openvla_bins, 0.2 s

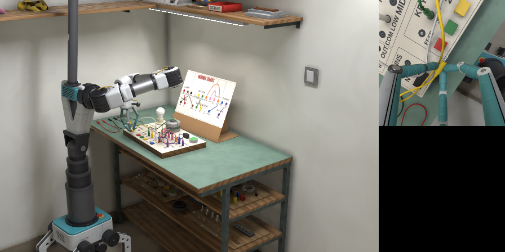R -345 22 3026, 12 90 41, -81 32 -48, 9, tips 0 -13 199, 6 7 198, -7 7 198. Base. Camera 1935, 0 -94 -34

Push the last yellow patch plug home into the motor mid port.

128 131 129 127 128 127 0 128 127 129 129 128 129 128 128 128 128 128 128
